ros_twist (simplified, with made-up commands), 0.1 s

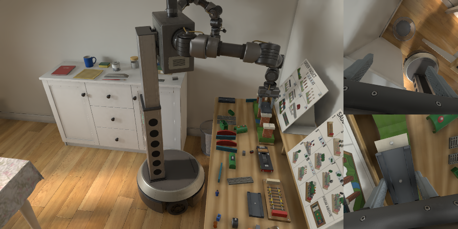R 552 -289 928, 0 0 -100, -93 38 0, 58. L 481 441 1059, 0 0 -100, 0 -100 0, 110. Base. Camera -239 -1440 1716, 15 83 -54, 98 -20 -3

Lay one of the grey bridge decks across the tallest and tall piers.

right_twist: {linear: {x: 0.000, y: 0.000, z: 0.000}, angular: {x: 0.00, y: 0.00, z: 0.00}}
right_gripper: {position: 0.073}
left_twist: {linear: {x: 0.000, y: 0.000, z: 0.000}, angular: {x: 0.00, y: 0.00, z: 0.00}}
left_gripper: {position: 0.110}
cmd_vel: {linear: {x: 0.000, y: 0.000}, angular: {z: 0.00}}
